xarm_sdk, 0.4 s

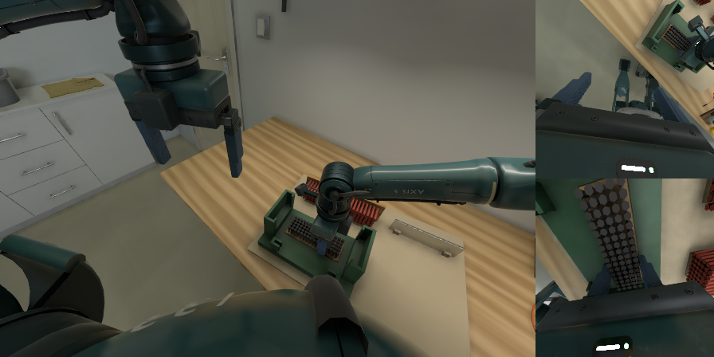R 392 -61 849, -3 -10 -99, 95 -32 0, 47. L 304 178 1137, 0 0 -100, 0 -100 0, 110. Base. Camera 108 20 1323, 69 18 -70, 25 -97 0
right.set_servo_cartesian([392.0, -61.5, 848.6, 180.0, 5.8, 71.5])
right.set_gripper_position(360)
left.set_servo_cartesian([304.4, 178.0, 1136.8, 179.9, 0.0, 0.1])
left.set_gripper_position(850)
base.move(0.0, 0.0, 0.0)

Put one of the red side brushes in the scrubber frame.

right.set_servo_cartesian([391.7, -61.4, 847.9, 180.1, 5.8, 71.5])
right.set_gripper_position(481)
left.set_servo_cartesian([304.6, 178.1, 1136.7, 179.9, 0.0, 0.1])
base.move(-0.1, 0.0, 0.0)
